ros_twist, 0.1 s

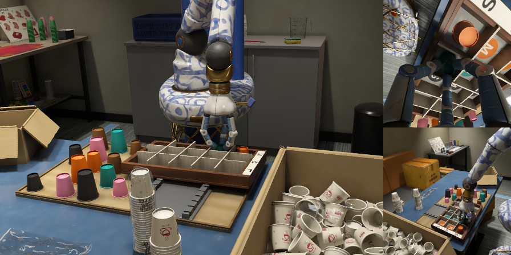R 420 125 69, 9 0 -100, 97 -21 9, 23, tips 0 -19 146, 18 9 146, -16 9 146. Base. Camera 1575 227 546, -93 -15 -34, -14 99 -4

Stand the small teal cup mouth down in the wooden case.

twist: {linear: {x: 0.001, y: 0.003, z: -0.003}, angular: {x: 0.00, y: 0.00, z: 0.00}}
gripper: {position: 0.008}
thumb: {thumb_x: 0.000, thumb_y: 0.000, thumb_z: 0.000}
index: {index_x: 0.000, index_y: 0.000, index_z: 0.000}
middle: {middle_x: -0.010, middle_y: -0.006, middle_z: 0.002}
cmd_vel: {linear: {x: 0.000, y: 0.000}, angular: {z: 0.00}}
